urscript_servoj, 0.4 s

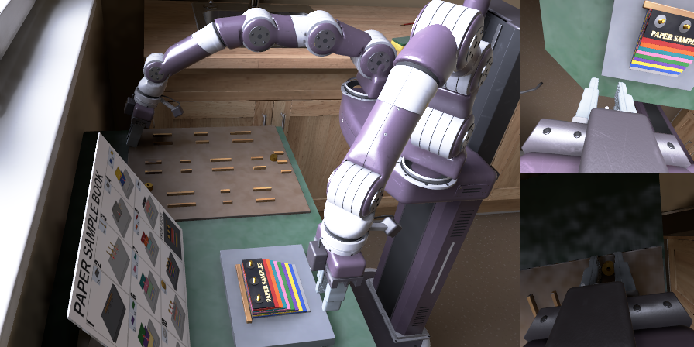R joints 4 71 6 44 2 39 -5, 699 -225 825, 34 0 -94, -1 -100 0, 23. L joints 42 16 30 88 0 45 -42, 361 456 935, 0 0 -100, 0 -100 0, 28. Torso joints 668. Base. Camera 623 941 1555, -20 -79 -59, -98 19 8
servoj([0.0670, 1.2377, 0.1019, 0.7712, 0.0400, 0.6828, -0.0870]) # right
rq_move(192) # right
servoj([0.7272, 0.2854, 0.5309, 1.5430, 0.0000, 0.7782, -0.7265]) # left
rq_move(180) # left
set_torso([0.668])
set_base([0.000, 0.000, 0.0000])

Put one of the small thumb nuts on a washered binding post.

servoj([0.0666, 1.2207, 0.1020, 0.7811, 0.0391, 0.6899, -0.0859]) # right
rq_move(255) # right
